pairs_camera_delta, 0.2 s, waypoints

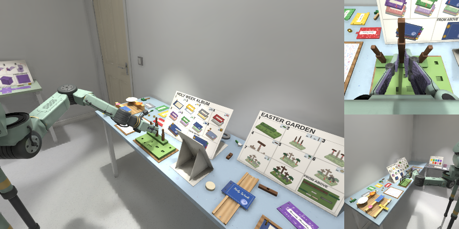R -111 91 995, 56 32 77, 68 35 -64, 13. Base. Camera 1439, 2 -89 -46

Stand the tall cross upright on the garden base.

position x=+0 y=+0 z=+0 grip=+11
